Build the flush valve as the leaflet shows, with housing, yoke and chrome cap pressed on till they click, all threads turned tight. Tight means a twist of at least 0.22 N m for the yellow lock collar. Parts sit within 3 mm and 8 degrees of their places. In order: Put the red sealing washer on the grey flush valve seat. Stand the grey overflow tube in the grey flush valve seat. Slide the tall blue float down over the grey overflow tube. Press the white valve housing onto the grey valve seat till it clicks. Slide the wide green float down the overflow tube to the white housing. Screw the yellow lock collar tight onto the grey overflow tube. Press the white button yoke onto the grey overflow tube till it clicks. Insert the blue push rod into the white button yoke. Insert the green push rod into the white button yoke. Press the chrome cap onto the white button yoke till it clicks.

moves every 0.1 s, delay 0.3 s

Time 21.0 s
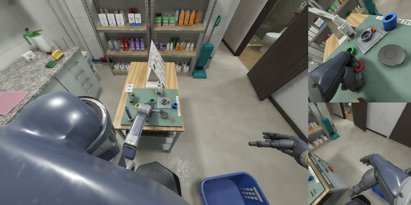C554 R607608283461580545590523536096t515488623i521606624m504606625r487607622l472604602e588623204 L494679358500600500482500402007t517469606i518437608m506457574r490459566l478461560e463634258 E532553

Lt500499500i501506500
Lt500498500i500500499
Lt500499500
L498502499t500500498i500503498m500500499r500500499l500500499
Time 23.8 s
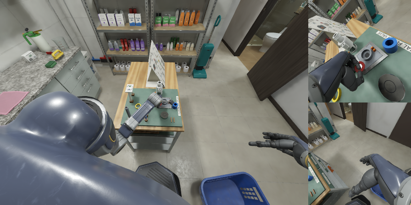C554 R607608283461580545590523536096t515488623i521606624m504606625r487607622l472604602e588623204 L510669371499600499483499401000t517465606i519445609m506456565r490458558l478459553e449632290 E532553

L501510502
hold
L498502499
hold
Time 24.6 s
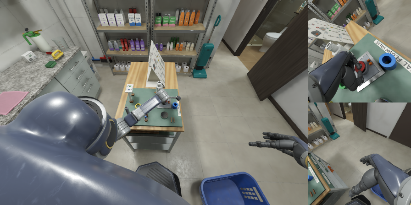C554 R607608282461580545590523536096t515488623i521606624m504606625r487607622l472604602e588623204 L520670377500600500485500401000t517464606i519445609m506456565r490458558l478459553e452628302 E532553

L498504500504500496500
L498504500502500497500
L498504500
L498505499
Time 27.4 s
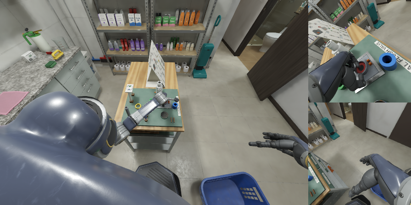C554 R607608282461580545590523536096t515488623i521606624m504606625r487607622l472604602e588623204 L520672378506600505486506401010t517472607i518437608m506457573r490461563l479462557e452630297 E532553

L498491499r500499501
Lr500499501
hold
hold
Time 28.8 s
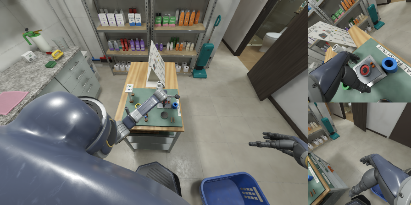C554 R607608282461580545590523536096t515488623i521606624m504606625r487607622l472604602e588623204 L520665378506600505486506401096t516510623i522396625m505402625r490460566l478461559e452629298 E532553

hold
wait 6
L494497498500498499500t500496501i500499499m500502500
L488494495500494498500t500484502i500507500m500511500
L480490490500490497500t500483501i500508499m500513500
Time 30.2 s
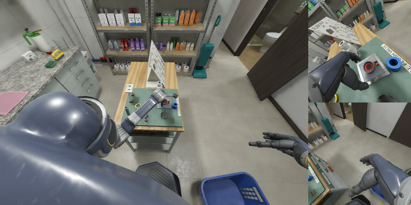C554 R607608282461580545590523536096t515488623i521606624m504606625r487607622l472604602e588623204 L514661375509599506497506400075t515496624i523407626m506405625r490460566l478461559e451631293 E532553

L466484483500482496500t500491499i500501500m500502500
L467483483500483495500t502473495i499508499m499509498r500499498l501499498
L467483483500483495500t500497500i500504500m500503500r499500500l500499500
L467483482500483496500t501485497i499514499m500513498r500500499l500499499
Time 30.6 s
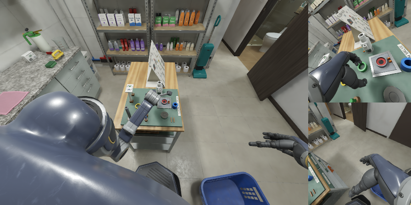C554 R607608282461580545590523536096t515488623i521606624m504606625r487607622l472604602e588623204 L500653368514599510524506403051t515486624i523420625m506419625r490460566l478461559e453634280 E532553

L467483482501483496500t499514502i501498500m500498501r500500502l500500501
L467483482501482496500m500496501r500500501
L467483482502482497500
L467483482503483497500
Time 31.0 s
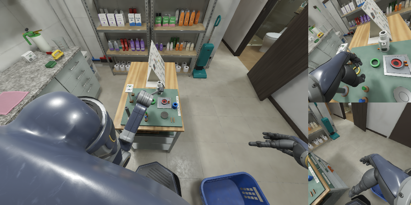C554 R607608282461580545590523536096t515488623i521606624m504606625r487607622l472604602e588623204 L486645360518597515549504413026t516470622i523429625m506428624r490460565l478460558e456635269 E532553

L467484482502483496500t500502500
L467484483502483496500
L468484483503483497500
L469486483503483497500
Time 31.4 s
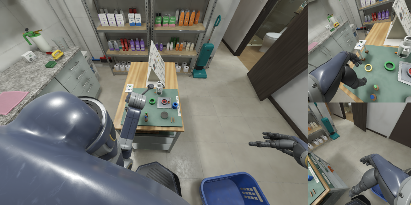C554 R607608283461580545590523536096t515488623i521606624m504606625r487607622l472604602e588623204 L470636352518595524574503432047t515484624i524422625m506422625r490460566l479461559e460635260 E532553

L471491485502485497500e507499496
L479505489501489497500e512497487
L486518493501493498500
L493520497
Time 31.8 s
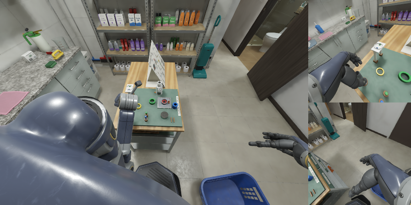C554 R607608283461580545590523536096t515488623i521606624m504606625r487607622l472604602e588623204 L458630346516593532587502451048t515484624i524422625m506422625r490460566l479461559e462634257 E532553

L497515499500499500500
L498509499
hold
L498501500
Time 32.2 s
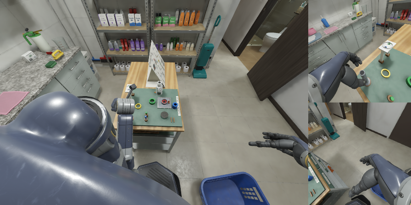C554 R607608283461580545590523536096t515488623i521606624m504606625r487607622l472604602e588623204 L454636344515593534591500459048t515484624i524422625m506422625r490460566l479461559e469631248 E532553

hold
Lt500496500i500504500m500504500
L499505499t500495500i500505500m500505500
L499510499t500495500m500505500
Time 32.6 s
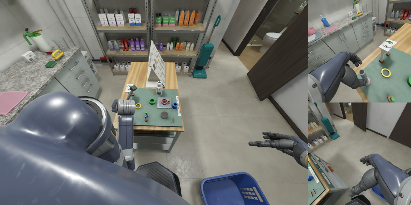C554 R607608283461580545590523536096t515488623i521606624m504606625r487607622l472604602e588623204 L454637344515593534591500459048t515484624i524422625m506422625r490460566l479461559e470631247 E532553

L498517499t500496500i500504500m500505500
L498522499t500496500i500504500m500505500
L499521500t500496500i500504500m500505500
L498516500t500496500i500504500m500505500
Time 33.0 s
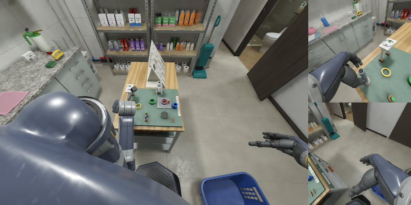C554 R607608283461580545590523536096t515488623i521606624m504606625r487607622l472604602e588623204 L454641344515593534591500459037t515479624i524427625m506428625r490460566l479461559e471629244 E532553

L498509499t500496500i500504500m500505500
L498504499t500496500i500504500m500505500
L498502500t500496500i500504500m500505500
Lt500496500i500504500m500505500
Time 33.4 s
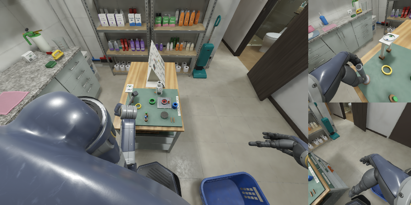C554 R607608283461580545590523536096t515488623i521606624m504606625r487607622l472604602e588623204 L454648344515593534591500459027t515475624i524432625m506434625r490460566l479461559e473628241 E532553

Lt500496500i500504500m500505500
Lt500501500i500504501m500500499
Li500504500
Li500506500
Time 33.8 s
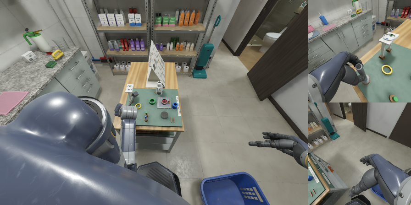C554 R607608283461580545590523536096t515488623i521606624m504606625r487607622l472604602e588623204 L454649344515593534591500459019t515471625i524437625m506439626r490460566l479461559e473627240 E532553

hold
Lt500490498i499503499m500503499r500500499
L498501499t501484496i498504498m500505498r500500497l500500497
L498502499t501488497i499503498m500504499l501500497
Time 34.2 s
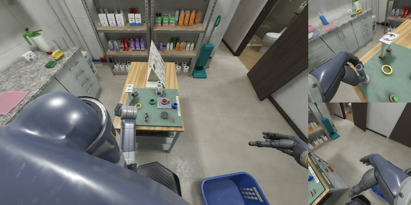C554 R607608283461580545590523536096t515488623i521606624m504606625r487607622l472604602e588623204 L454649344515593534591500459018t515473625i524442626m506438625r490460566l479461559e473628240 E532553

Lt501488497i499506498m500505499r500500497
L498501499t501487496i499507497m500506498r500500497l501499498
Lt502486496i498508497m499507497l501500498
Lr500500497l500500498
L498499500l500500498
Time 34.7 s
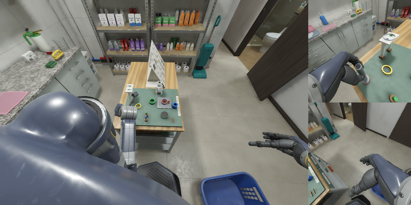C554 R607608283461580545590523536096t515488623i521606624m504606625r487607622l472604602e588623204 L454649344515593534591500459015t515470624i524441626m506439625r490460563l479461557e473627240 E532553

L498494499r500499497l500500498
L498484500
L499471501500501500500t501486496r500499498l500499498
L504467503500502500500
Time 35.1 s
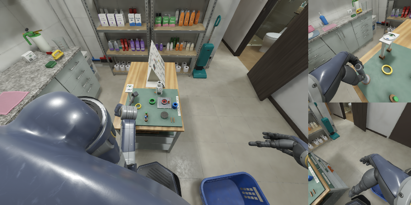C554 R607608283461580545590523536096t515488623i521606624m504606625r487607622l472604602e588623204 L454648344515593534591500459014t515470624i523441625m505439624r490460559l479460553e473628240 E532553

L514472509500503500500t501485495r500499499
L525482516500505500500t501486496l500499499
L535494521500507500500t501484495i499508497m500507497r499499499
L542502525499508500500t502482495i499509497m500508497r499499499
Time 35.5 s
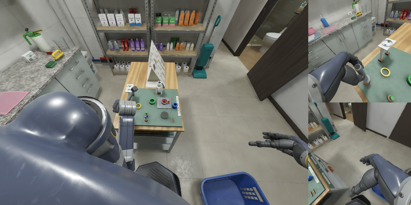C554 R607608283461580545590523536096t515488623i521606624m504606625r487607622l472604602e588623204 L456636345516593534590500457014t515470624i523441625m505439624r490459557l478459551e466633252 E532553

L544504526500509499500t502480493i498510496m500509496
L544504526500509499500r500499500
L544504526500508499500m500510496e486491560
L544504526500508499500
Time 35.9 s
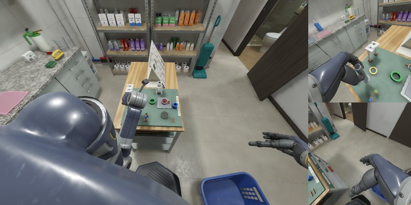C554 R607608283461580545590523536096t515488623i521606624m504606625r487607622l472604602e588623204 L474633355518593532585501448014t515469624i524442625m506439625r490458556l478458551e455635273 E532553

L544504526500509499500
L544503526500509499500
L544503526500509499500
L541505525500508499500e516482536
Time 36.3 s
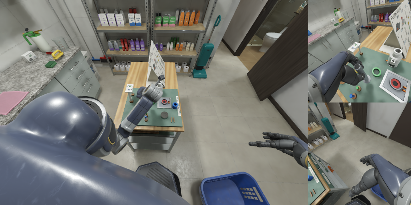C554 R607608282461580545590523536096t515488623i521606624m504606625r487607622l472604602e588623204 L492635365522593530579501439014t515469624i523441625m506439625r490457556l478458551e451632290 E532553

L536507522500507499500e516484529
L526508516501506499500e514489519
L514508508
L505506503500502499500
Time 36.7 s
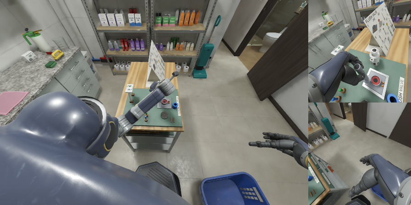C554 R607608282461580545590523536096t515488623i521606624m504606625r487607622l472604602e588623204 L512637376526593526571500429014t515469624i523441625m506439625r490457556l478458551e456625307 E532553

Lt501484495i499509497m500509496
Lt501487497i499507498m500508497
hold
Lt501487496
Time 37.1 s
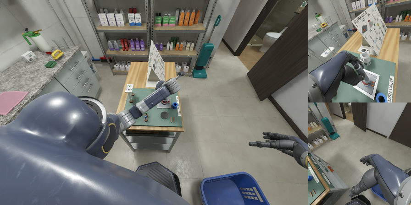C554 R607608282461580545590523536096t515488623i521606624m504606625r487607622l472604602e588623204 L521640381528593525567500425014t515469624i523441625m506439625r490457556l478458551e459623312 E532553

L498501499500500501500t501486496m500507497
L499501500499500503500
L500502500498500504500
L500505500497500504500
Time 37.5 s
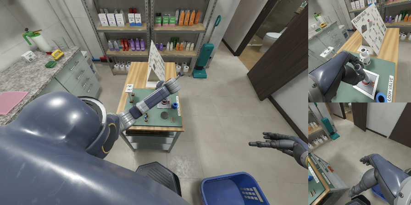C554 R607608282461580545590523536096t515488623i521606624m504606625r487607622l472604602e588623204 L521640381528593525566500425014t515470624i524442625m506439625r490457556l478458551e460623312 E532553

L499508500498500503500
L498509500
L498509499
L498508499
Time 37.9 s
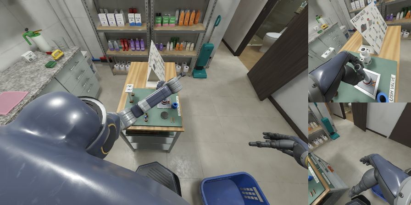C554 R607608282461580545590523536096t515488623i521606624m504606625r487607622l472604602e588623204 L521642381522595522566502425014t515470624i524442625m506439625r490457556l478458551e461621314 E532553

L498507499
L498505500
L498503500
L498502499
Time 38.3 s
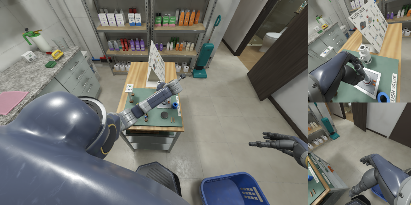C554 R607608282461580545590523536096t515488623i521606624m504606625r487607622l472604602e588623204 L521645381522595522566502425014t515470624i524442625m506439625r490457556l478458551e461622312 E532553

hold
Lt501484495m500509496
Lt501482494i498508497m500510495
Lt501491498i499504499m500505498
